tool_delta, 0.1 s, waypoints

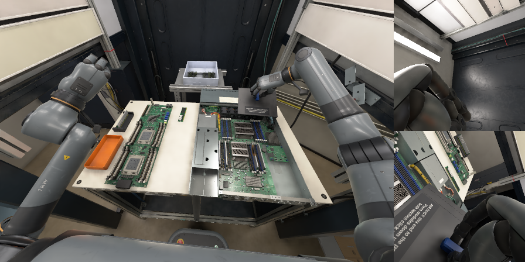R 309 373 575, -2 90 43, -100 -5 7, 9, tips 17 34 123, 25 59 124, 6 59 124, -14 42 56. L -297 178 428, -20 1 98, -78 60 -17, 0, tips 24 -43 81, 23 -47 124, 6 -44 75, -13 -40 67. Base. Camera 536, 0 74 67, 100 0 0

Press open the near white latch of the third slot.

R501500500500500500491t500514495i499492497m500493497r500500500 L630445503492571469500t500499500i500501501m500500500r500500500 B500500500
